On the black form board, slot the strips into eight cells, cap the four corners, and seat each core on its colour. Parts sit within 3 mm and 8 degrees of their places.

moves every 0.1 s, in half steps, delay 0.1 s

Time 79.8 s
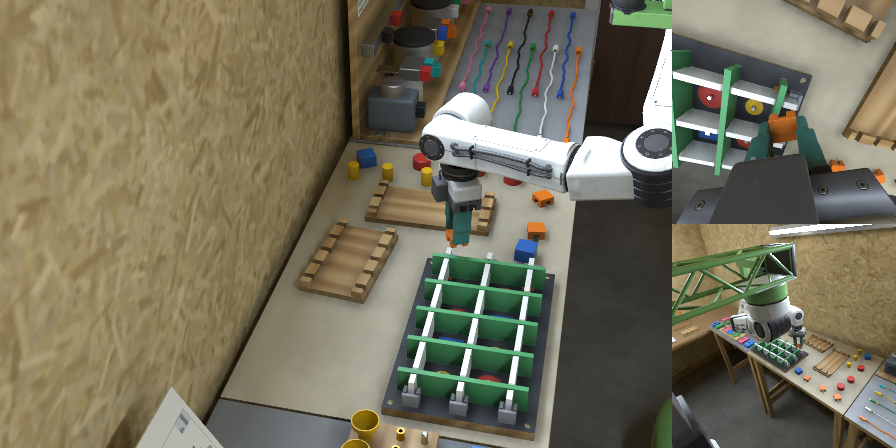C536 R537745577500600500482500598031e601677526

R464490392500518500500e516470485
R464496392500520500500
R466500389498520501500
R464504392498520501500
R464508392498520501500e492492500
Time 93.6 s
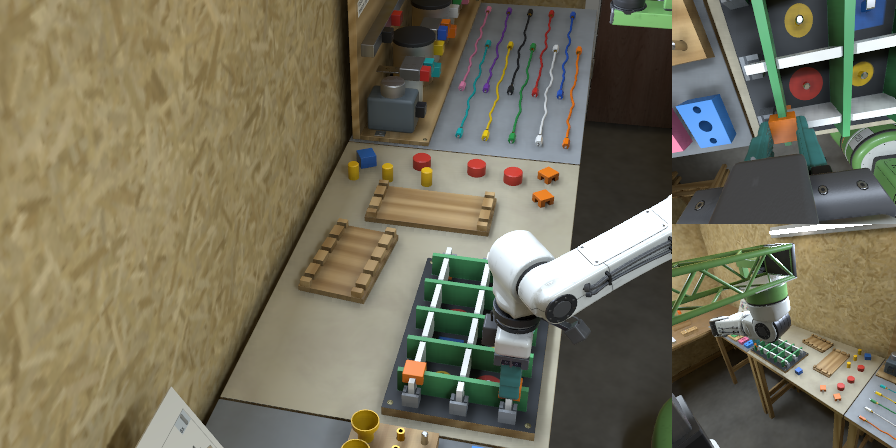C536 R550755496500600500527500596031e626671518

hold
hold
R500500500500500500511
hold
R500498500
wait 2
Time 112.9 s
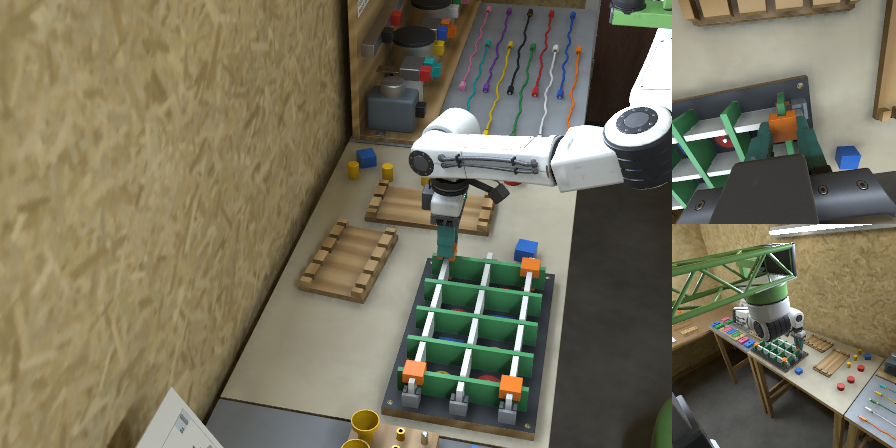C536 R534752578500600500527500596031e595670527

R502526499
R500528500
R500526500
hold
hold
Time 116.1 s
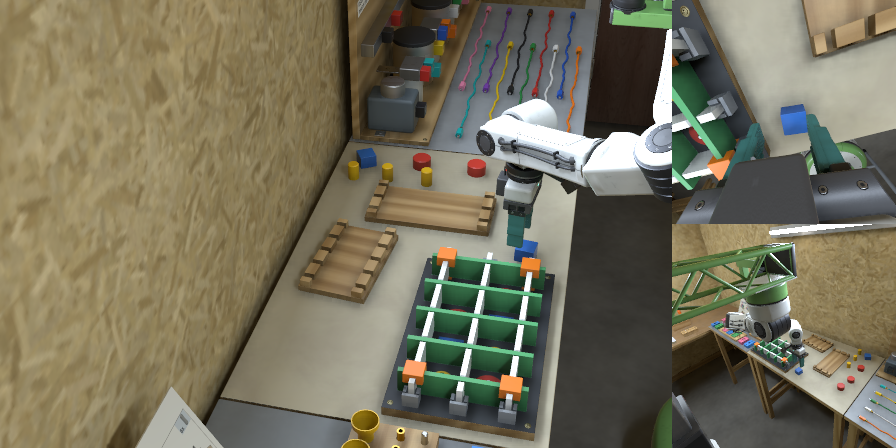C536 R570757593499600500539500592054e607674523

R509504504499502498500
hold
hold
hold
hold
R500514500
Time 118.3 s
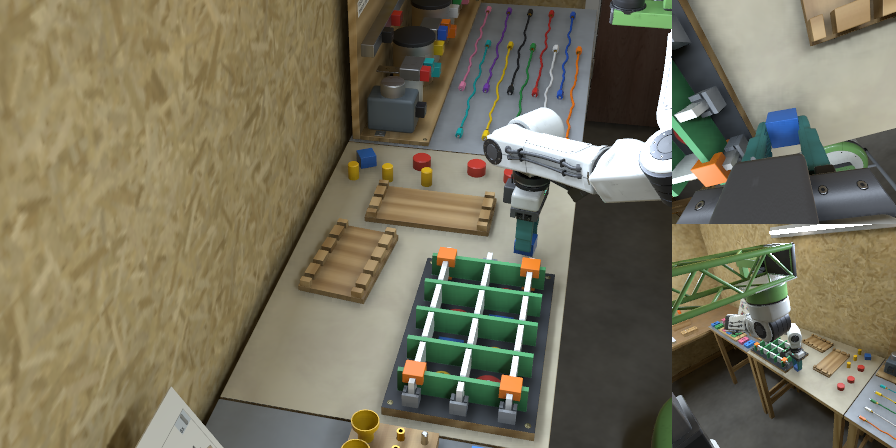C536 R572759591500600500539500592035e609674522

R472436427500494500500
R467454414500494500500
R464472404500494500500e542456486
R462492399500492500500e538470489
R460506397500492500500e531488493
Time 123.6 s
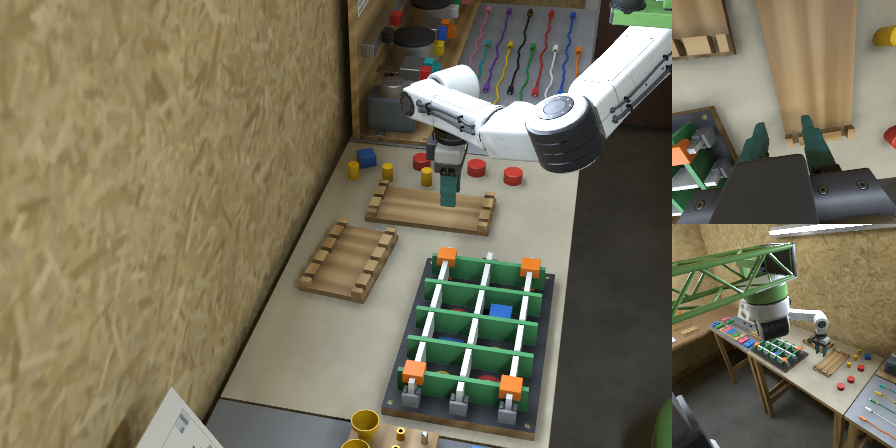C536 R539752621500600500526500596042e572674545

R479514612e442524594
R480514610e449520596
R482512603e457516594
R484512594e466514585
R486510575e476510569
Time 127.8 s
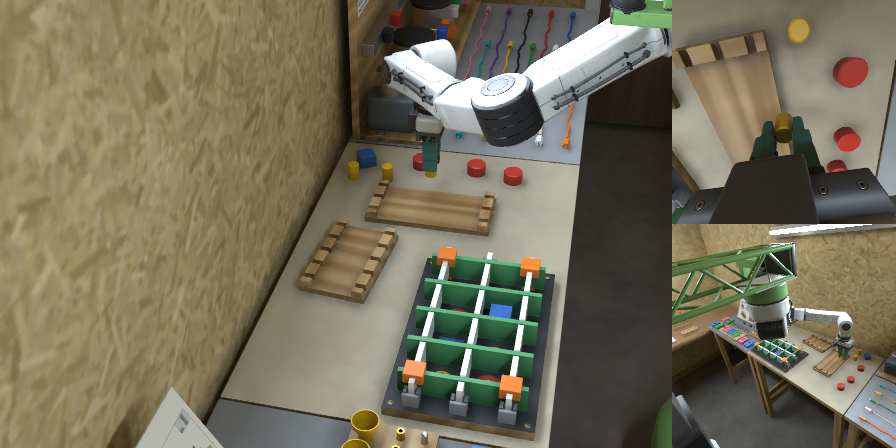C536 R533752648500600500526500596023e556678570

R515478387e553474403
R515484387
R513488388
R515492387
R515494387e576476424
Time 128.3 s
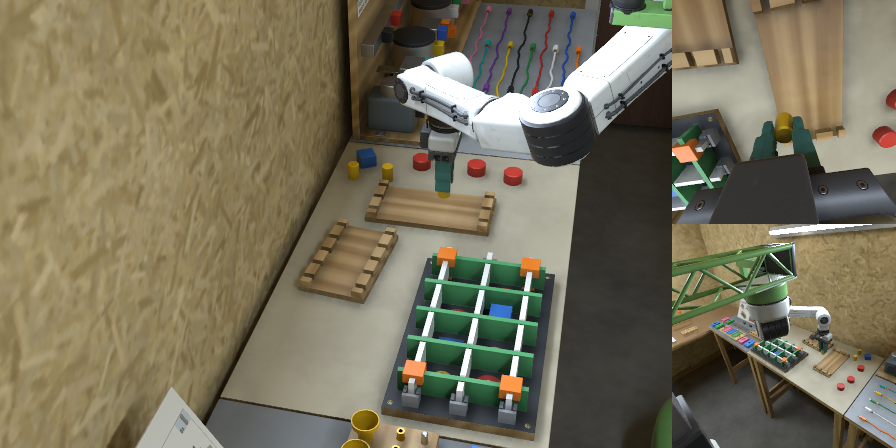C536 R537746618500600500527500596023e571672545

R514496385e578474431
R515498387e580478439
R514498385e582480445
R514500385e582480451
R515500387e581480458
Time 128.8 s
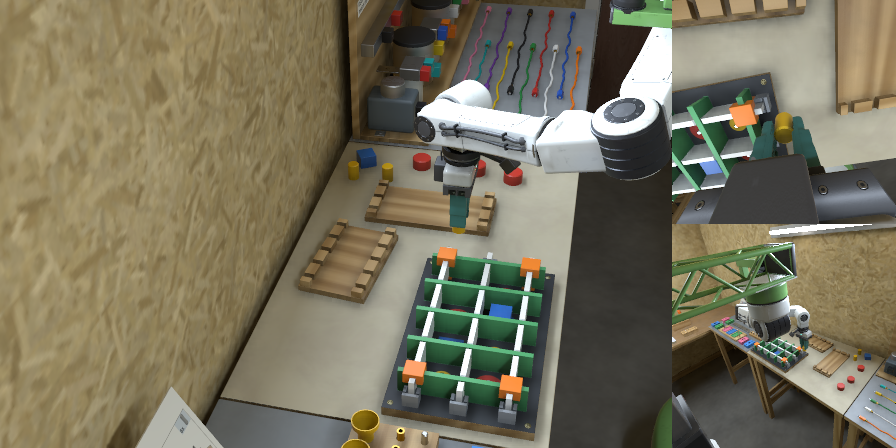C536 R541745588500600500527500596023e593666527

R513500388e574484468
R513500386e571486473
R514500385e567488478
R514502385e563488482
R515504387e556488486
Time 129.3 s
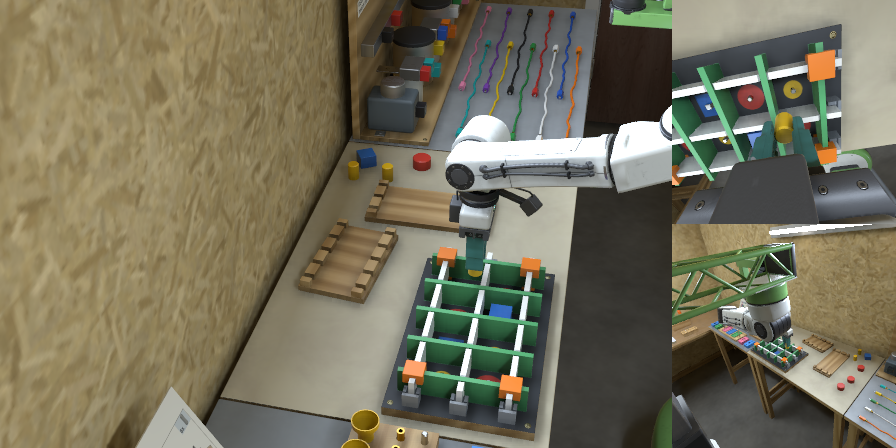C536 R544746557500600500527500596023e613662518

R516506389
R514506398
R509508418
R507508444
R504504470
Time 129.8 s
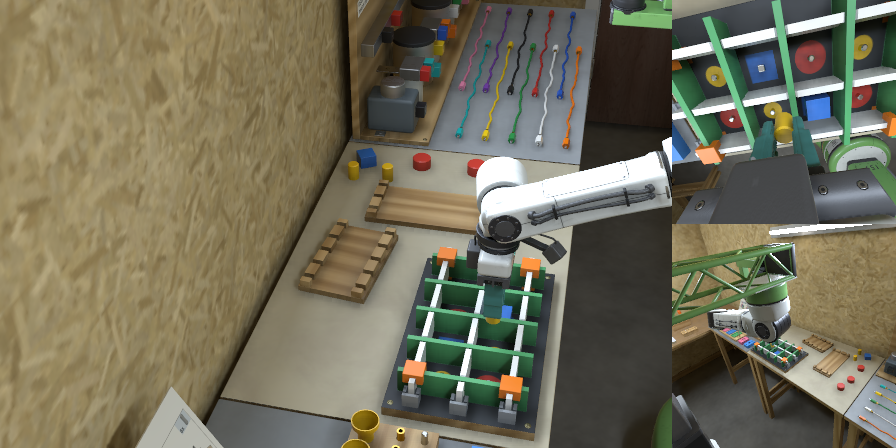C536 R548747529500600500526500596023e625661516

hold
hold
hold
R500508500
R500518500
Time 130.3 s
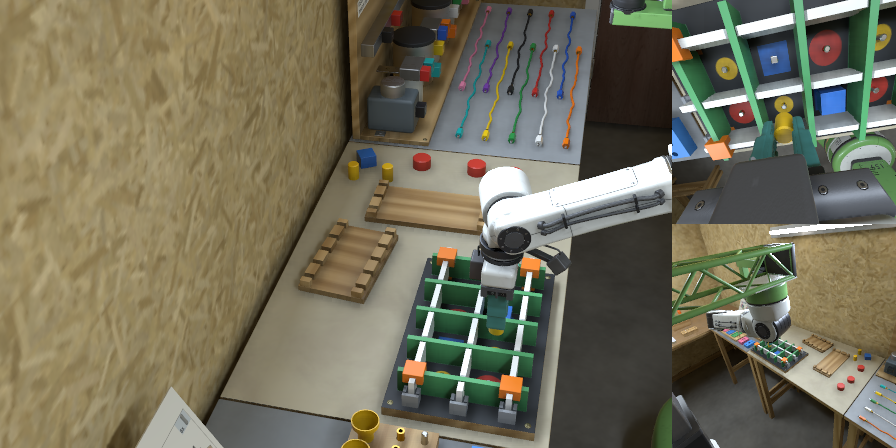C536 R549748525500600500527500596023e626662516

R501528502e497514503
R501534502e495516504
R500536500e493518504
R500534500e493516504
R500526500e495514504
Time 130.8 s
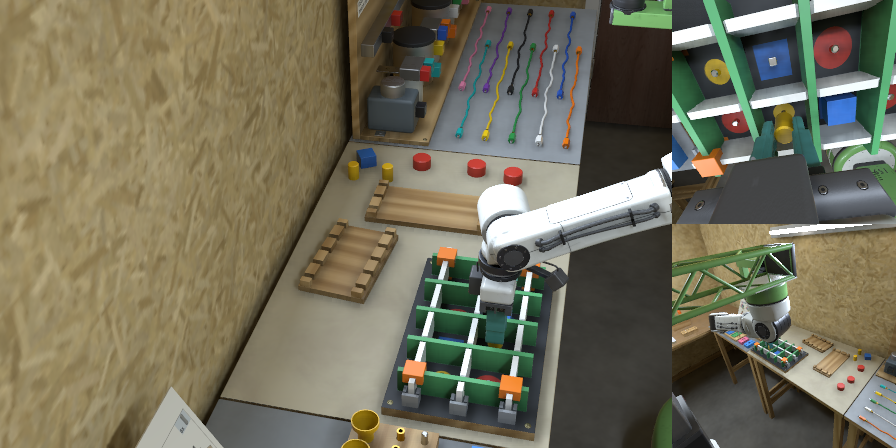C536 R549756526500600500526500596023e624666517

R500518500
R500514500
R500512500
hold
hold
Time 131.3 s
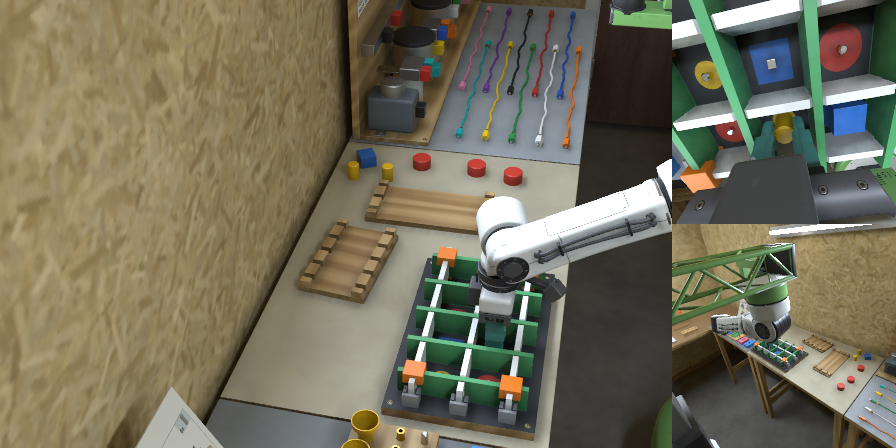C536 R548761526500600500527500596023e624669517

R500500500500500500511
hold
hold
hold
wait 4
R500482500
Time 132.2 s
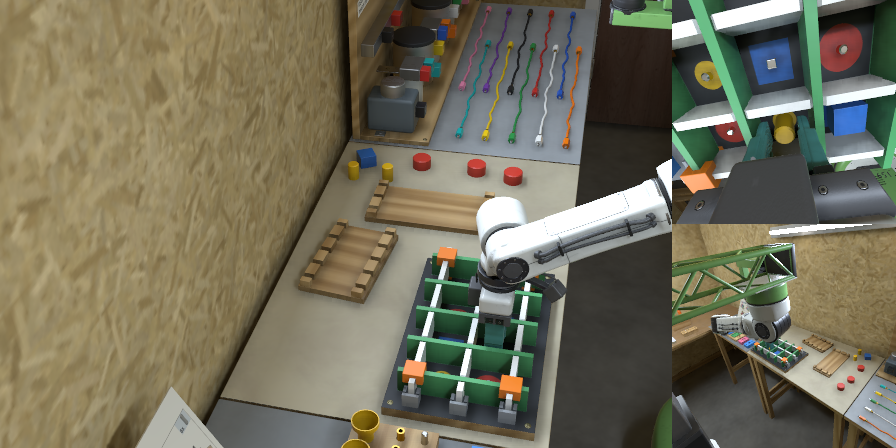C536 R548761525500600500527500596034e624669517

R501466502
R501458502
R502460506
R507464523
R510472543500500500524
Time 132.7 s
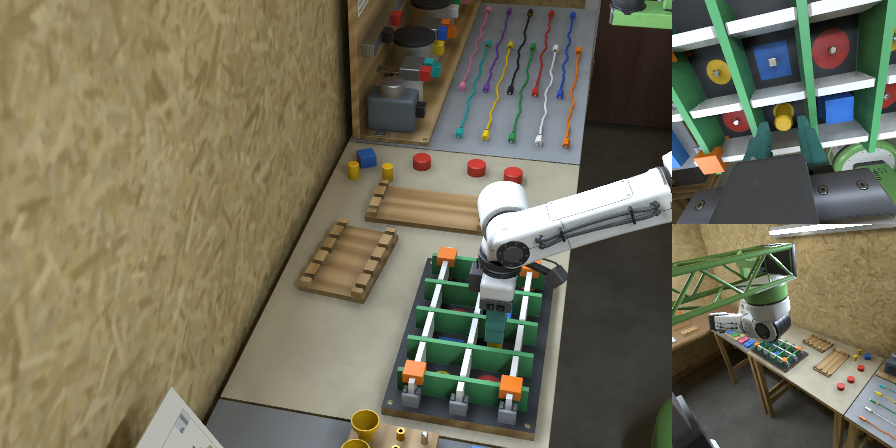C536 R549753526500600500527500596034e625665516

R512478563e503484497
R516484577e498488499
R520492590e490496501
R521498600e484498501
R523500608
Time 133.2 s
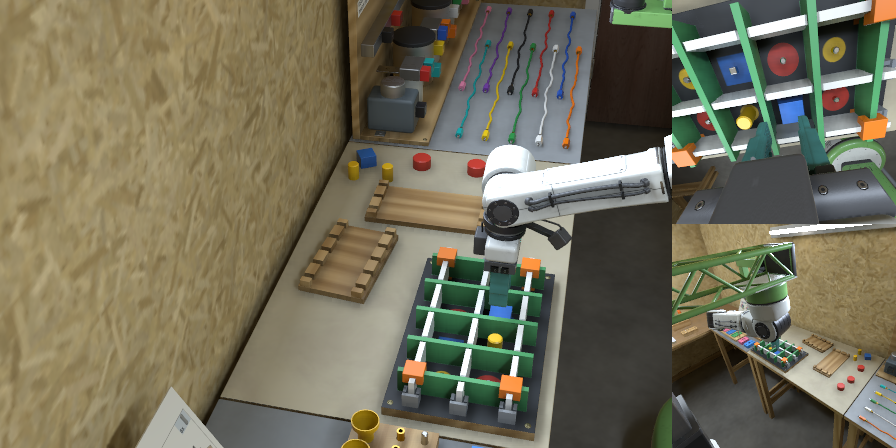C536 R552748543500600499526501596040e625662516

R524502612
R525504614
R524506612e454526513
R524508612e442530521
R524510612e437538527
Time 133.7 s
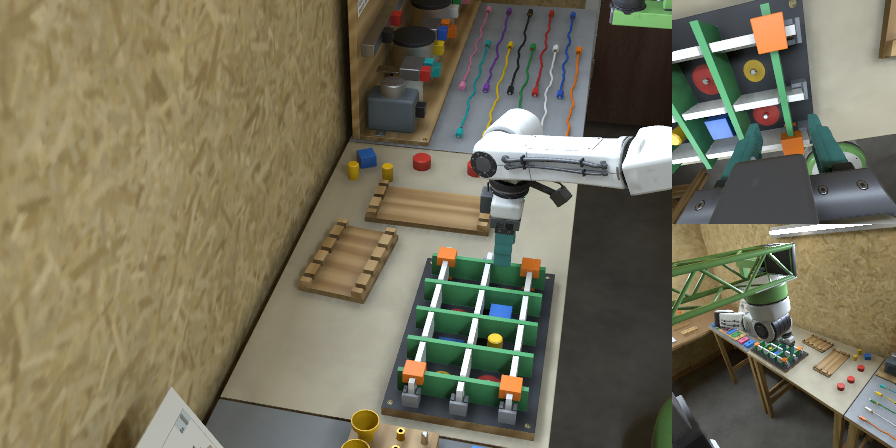C536 R559749573500600500526501596058e616666518

R524512612e432542532
R524512612e428546540
R524512612e425552551
R522512612e424556560
R522512612e425558570
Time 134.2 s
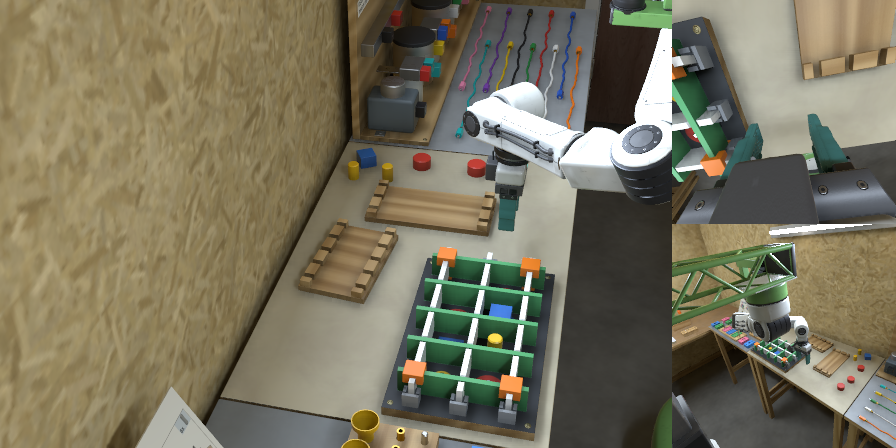C536 R565752603500600500527500596058e597678528

R524512612e427558580
R526514611e432556589
R524514612e438556595
R523514608e448552599
R523512602e457548596
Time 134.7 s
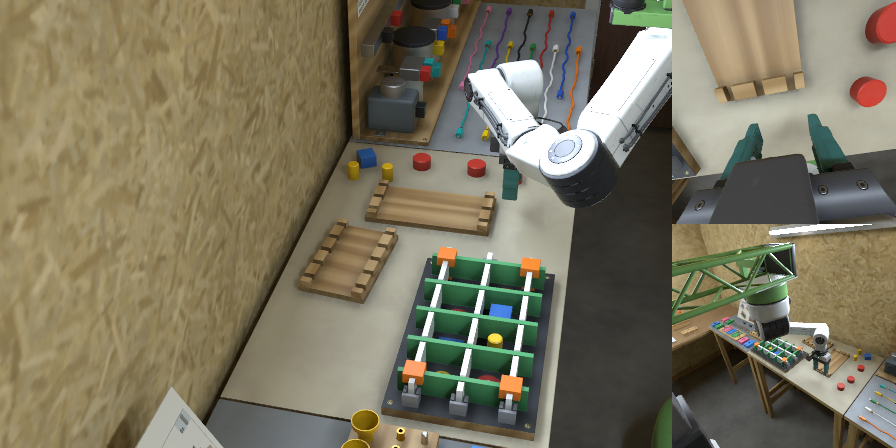C536 R571756633500600500526500596058e578693551

R521512594e466540591
R518510584e472532583
R514508569
R511506551
R506504527
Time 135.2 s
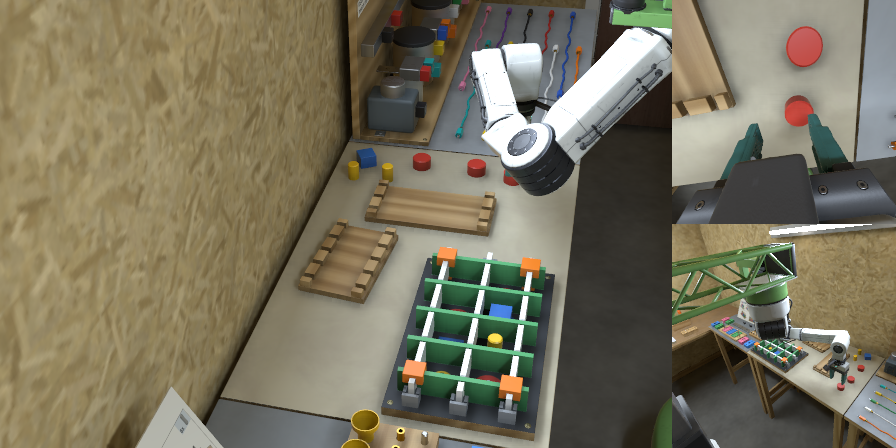C536 R577759657500600499527500596058e569703574

hold
hold
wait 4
R500498500
hold
hold
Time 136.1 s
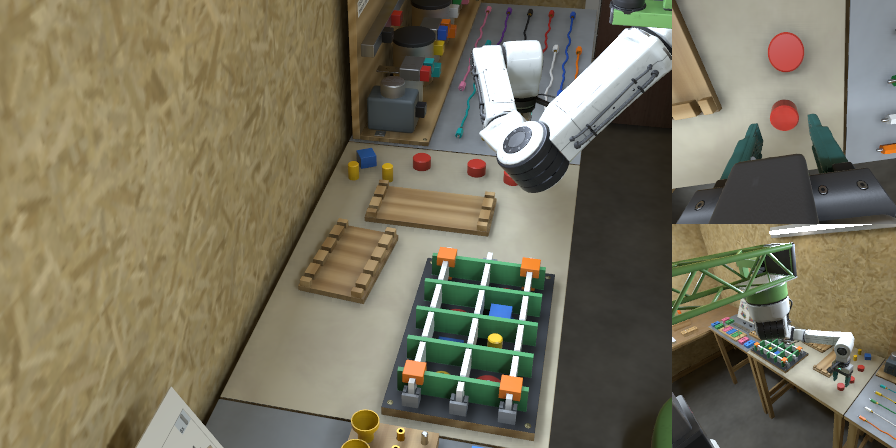C536 R577759660500600500527500596058e568704578

hold
R498512501
R498526501
R500532500
R502528499500500500460
R500520500500500500460
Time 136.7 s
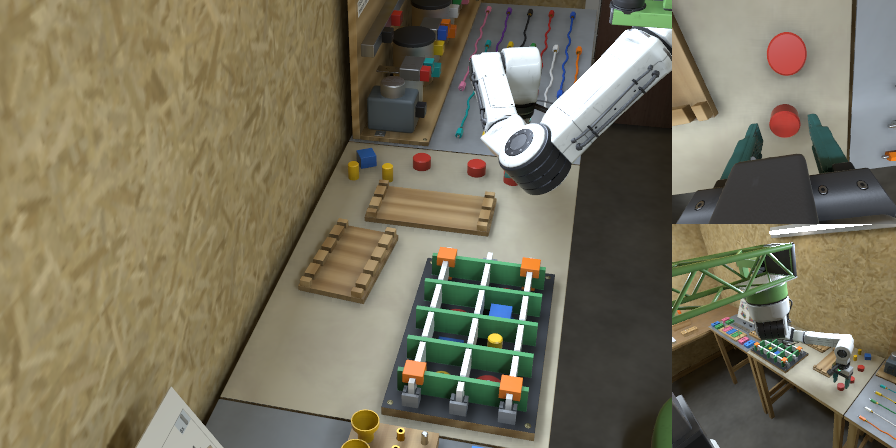C536 R577764660500600500527500596058e569706578

R501510502500500500460
hold
hold
R500500500500500500460
R500500500500500500460
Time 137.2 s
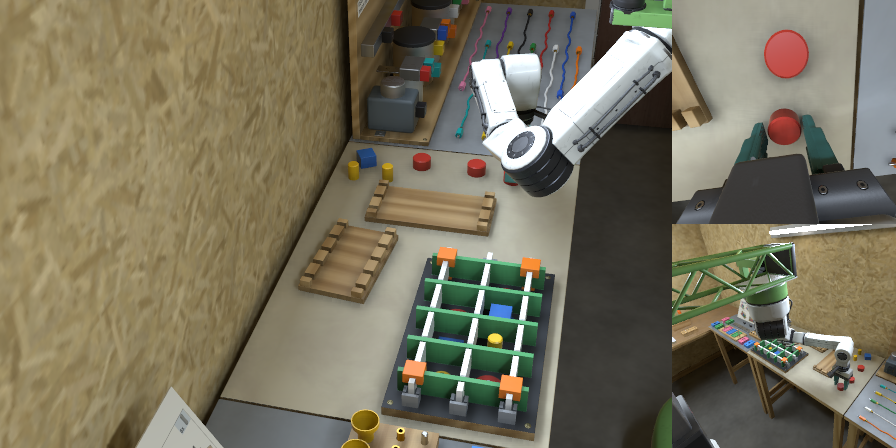C536 R577767660500600500526500596041e570707578

hold
hold
hold
R500480494
R498460486
R493448469
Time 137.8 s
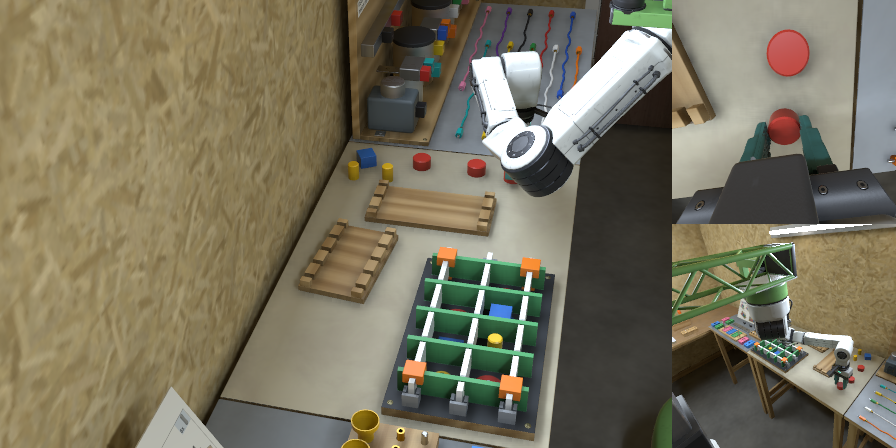C536 R577764659500600500527500596038e570706577

R490446451e496466449
R488450429e505458426
R484454411500500500500
R481460399
R479466394
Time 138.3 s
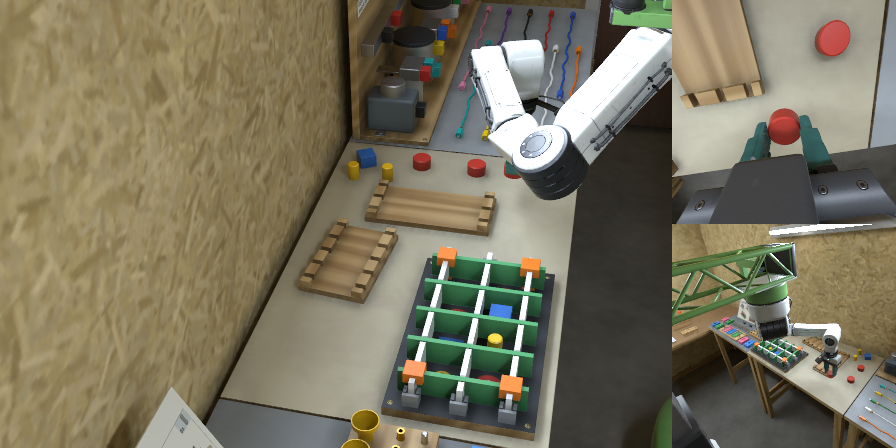C536 R574751642500600500526500596038e572697562

R479474392
R480478389e568442403
R480482389e574440412
R478484390e581442420
R478488388e586446431
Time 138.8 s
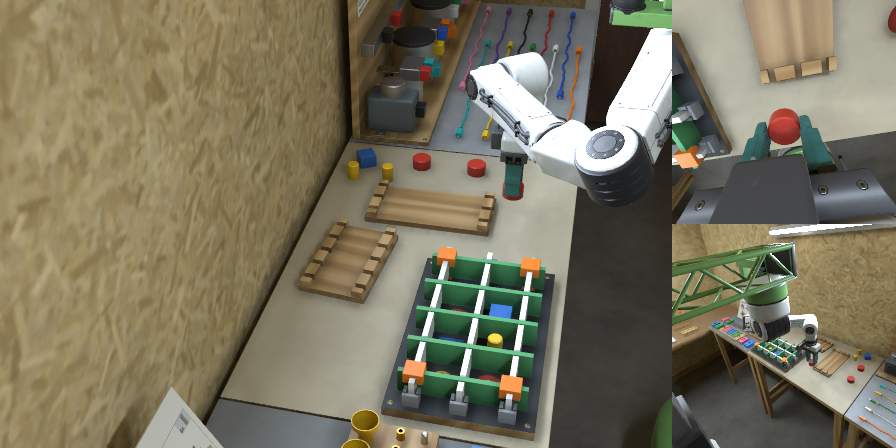C536 R568745612500600500527500596038e589683535

R478490388e585448442
R478494388
R478496388
R480500389
R481504393
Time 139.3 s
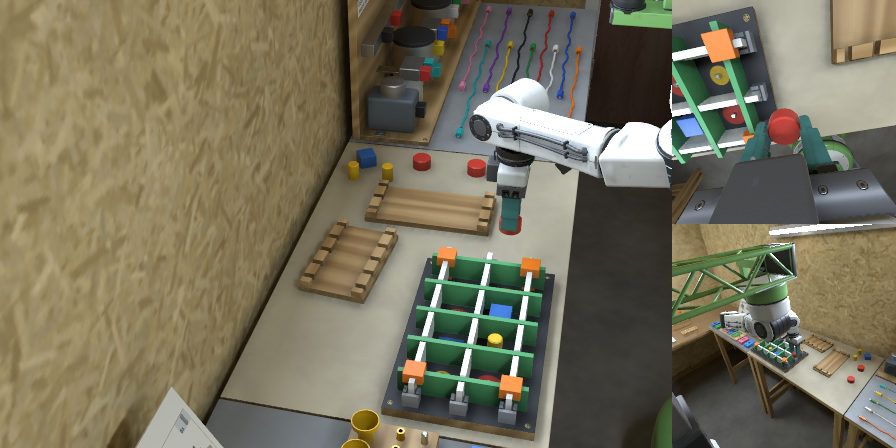C536 R562743582500600500526500596038e611670520

R483510405
R485516421e535488492
R489526447
R494528473
R497520490
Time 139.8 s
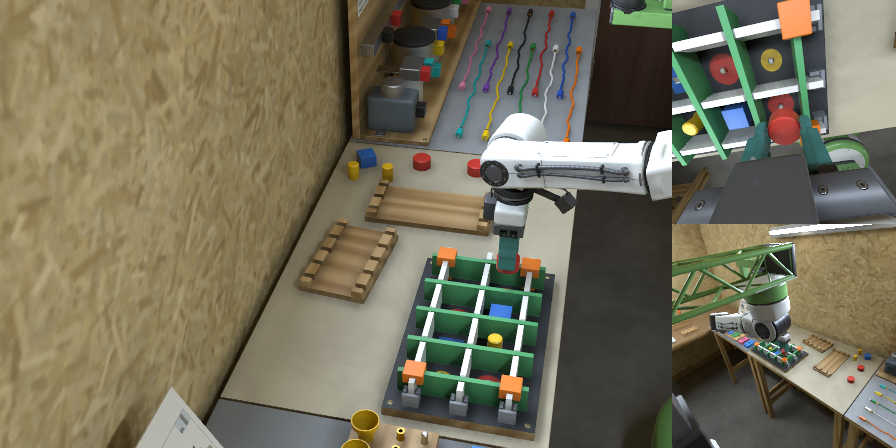C536 R558748562500600500527500596038e624666517

hold
R500500500
hold
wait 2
R500506500
R500516500
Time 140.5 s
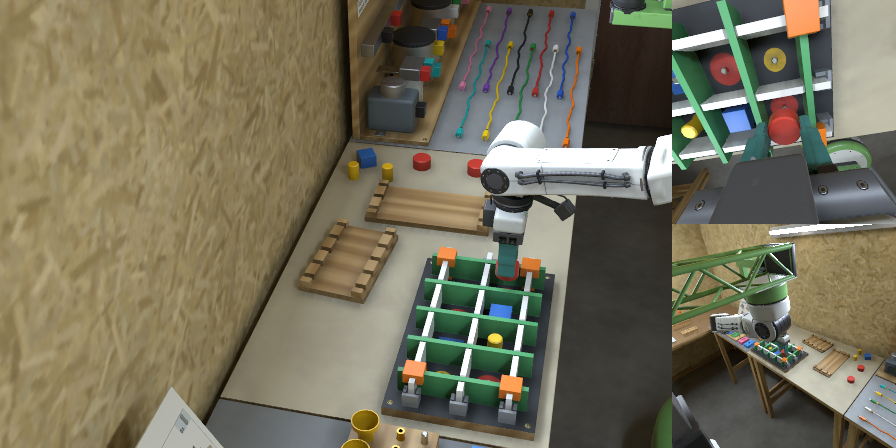C536 R558749561500600500526500596038e624667517

R501528502
R501536502
R500536500
R502532499
R502524499
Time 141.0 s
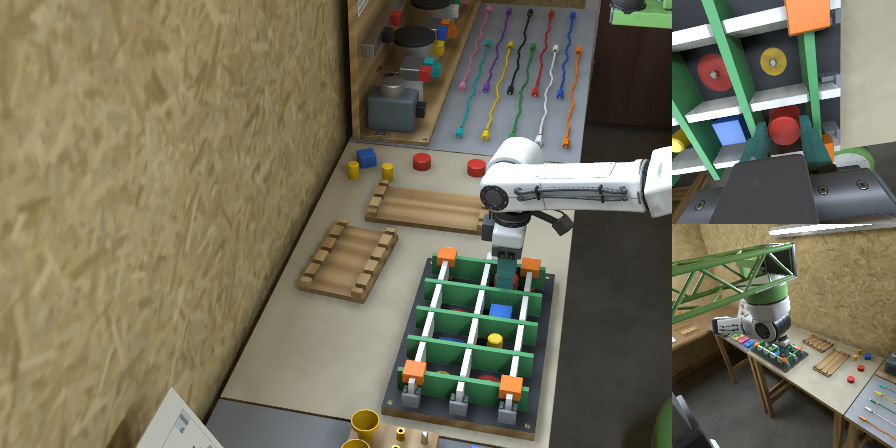C536 R558758561500600500527500596038e624672518

R500518500
R500516500
R500514500
hold
hold
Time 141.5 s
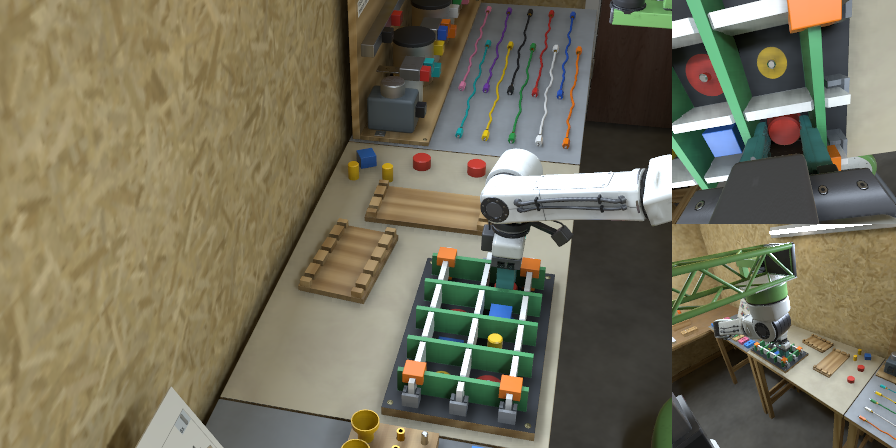C536 R558762561500600500526500596038e624675519

R500500500500500500510
R500500500500500500504
hold
hold
hold
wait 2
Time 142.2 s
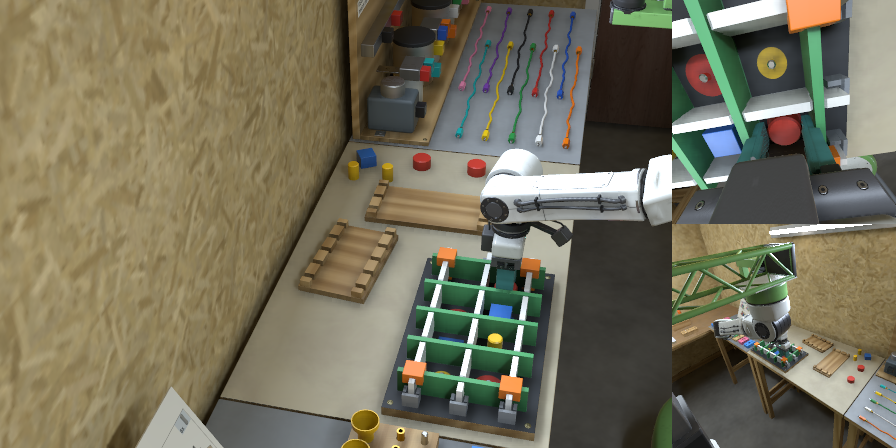C536 R558762561500600500526500596042e624675519

hold
R500484500
R500468500
R502454499e500470492
R502448506e497464490
R500452527
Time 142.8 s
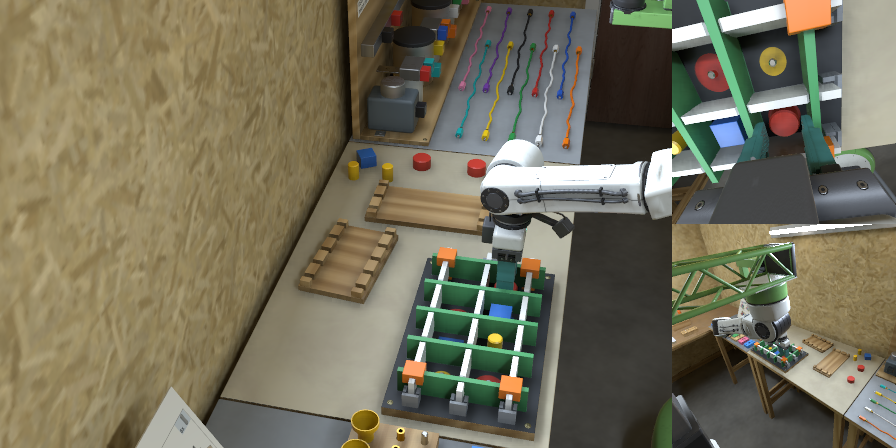C536 R558756561500600500526500596042e624672518

R501462554500500500516
R501476581
R500486600
R500496613
R500502615
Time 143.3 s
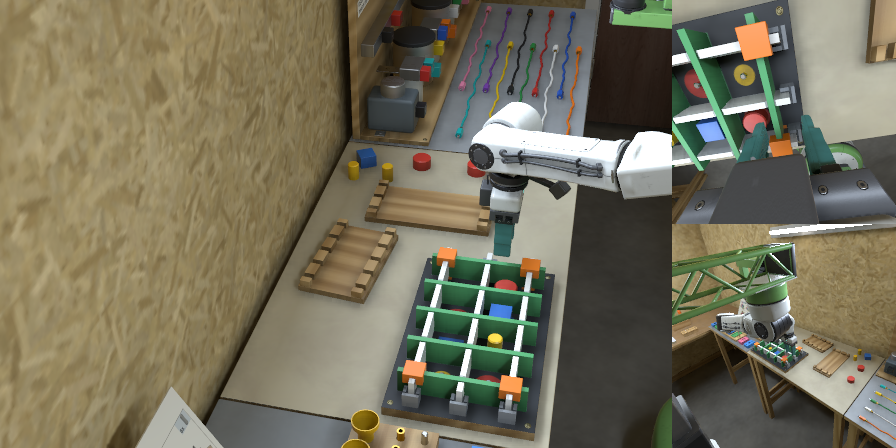C536 R558748577500600500526500596046e615671520

R502506614e411534545
R502510614
R502514614
R502514614
R502514614
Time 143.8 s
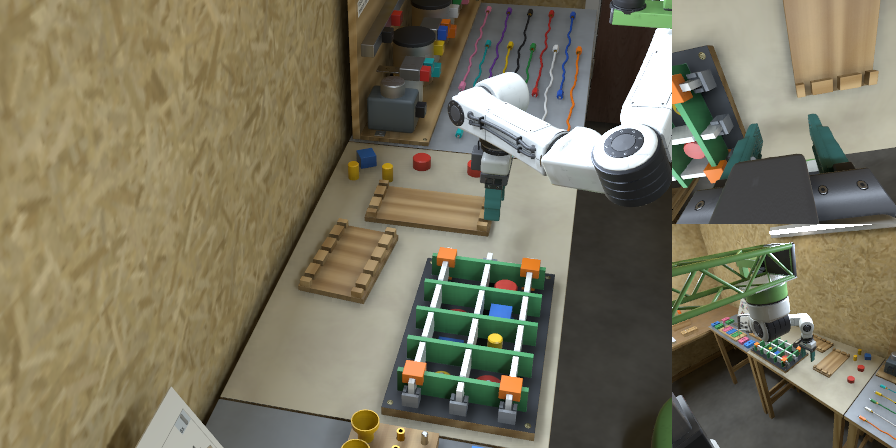C536 R558750608500600500526500596058e591681533

R500516615e423540587
R502518614e429536594
R501518612e439536597
R502518614e446534601
R499516613e453530603
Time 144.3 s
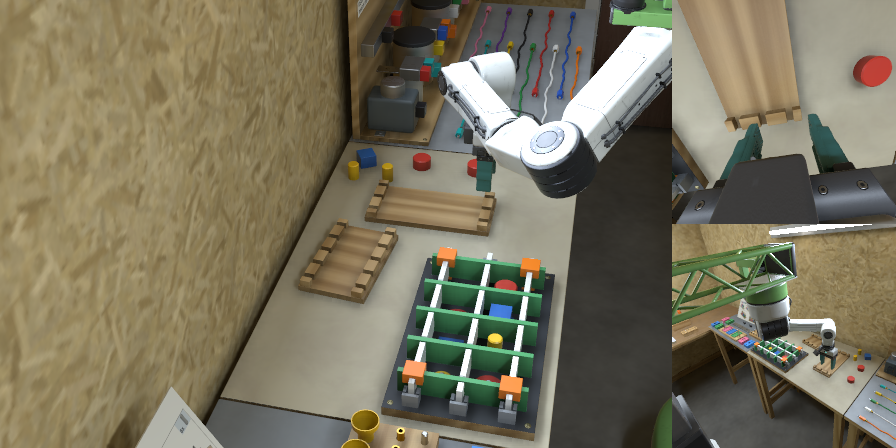C536 R559754638500600500526500597058e572692557

R500516608e461526601
R502516599e469520594
R502512579
R500508556
R500504529
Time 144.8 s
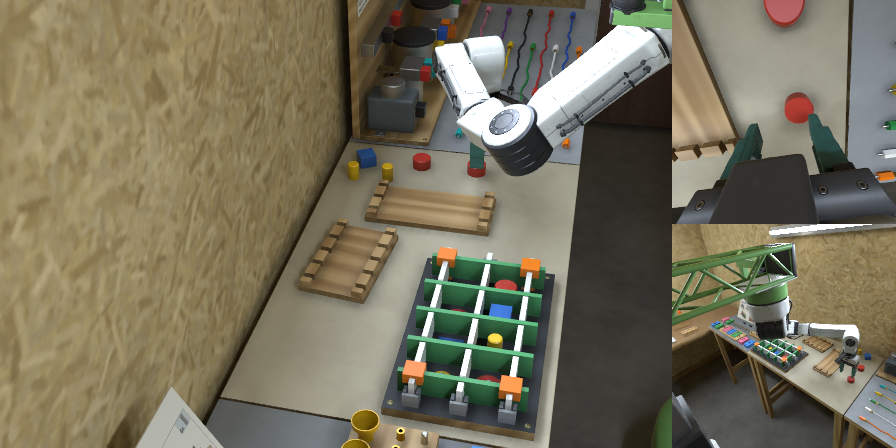C536 R559759665500600499526501596058e562698583

R499500511
R500500500
hold
hold
hold
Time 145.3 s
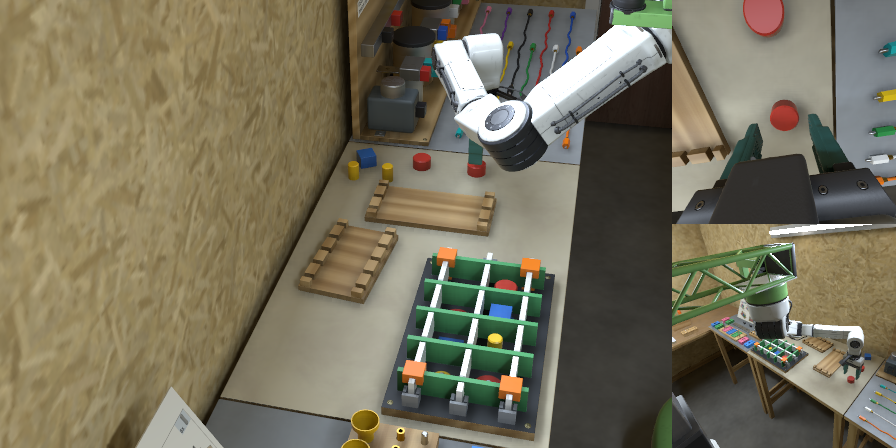C536 R559759669500600500526500596058e561699587

R500512500
R500524500
R501530502
R501528502500500500460
R500520500500500500460
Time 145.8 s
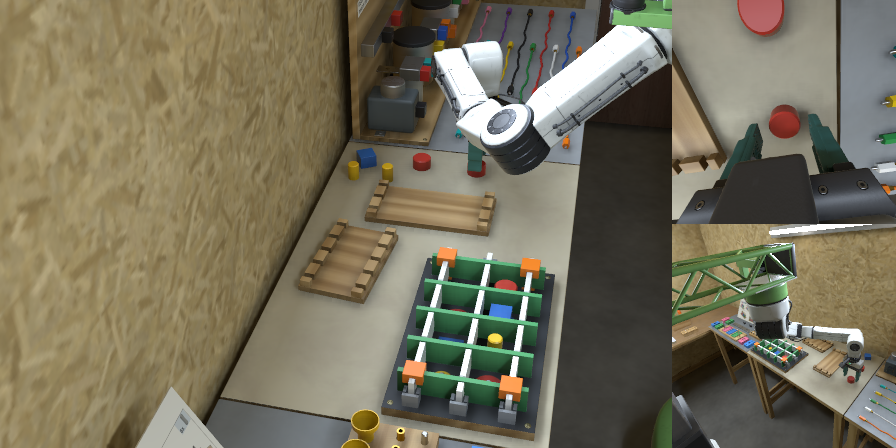C536 R559764670500600500526500596058e562701587

R499510498500500500460
R500504500500500500460
R500500500500500500460
R500500500500500500461
hold
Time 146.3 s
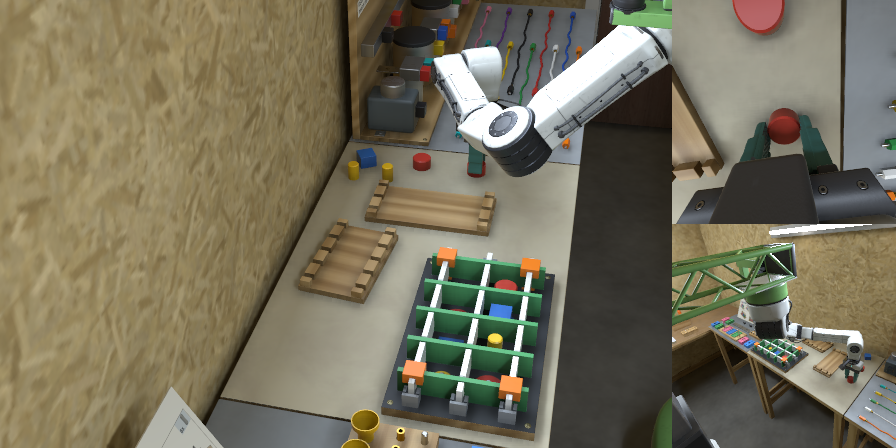C536 R559767669500600500526500596038e563702587

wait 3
R500478494
R499458484e491478482
R496442457e492468457
R494438431
R492448407
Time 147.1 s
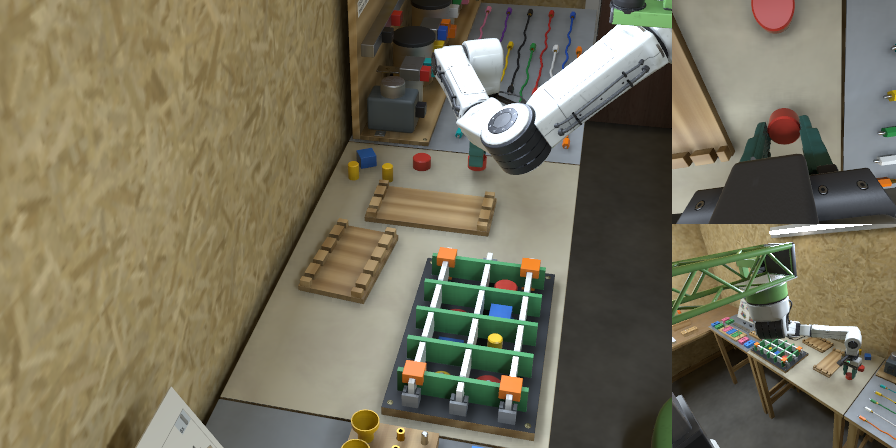C536 R559759665500600500526500596038e562698582

R490466393500500500500
R490480388e544472393
R490488386e549468398
R490492386e557468404
R490494386e565468408
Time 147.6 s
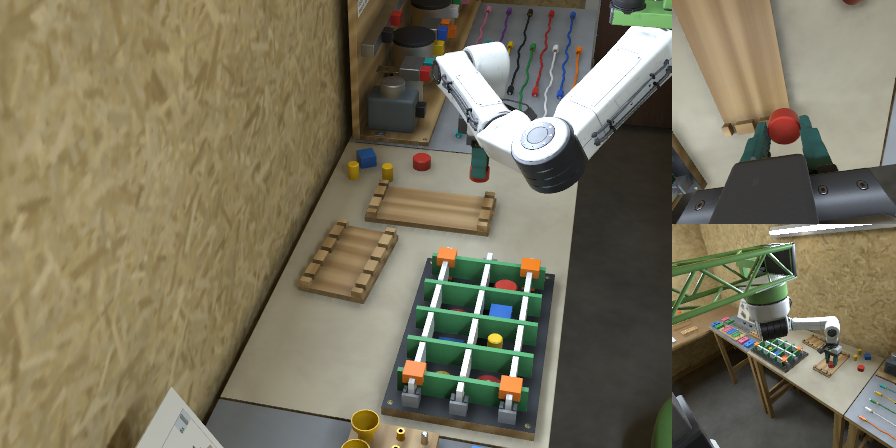C536 R556750637499600500526500596038e571691556

R490494386e569466415
R490494386e573464422
R488494387e575464430
R490496386e576464438
R489496384
